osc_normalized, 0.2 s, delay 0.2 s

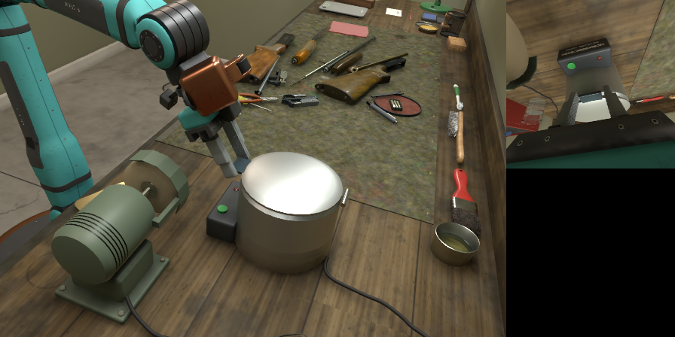R 508 -88 136, 51 0 -86, -1 100 0, 46. Camera 711 -627 540, -25 77 -58, 93 36 9

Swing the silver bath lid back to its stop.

[0.003, 0.002, -0.001, 0.003, 0.005, 0.000, 0.27]
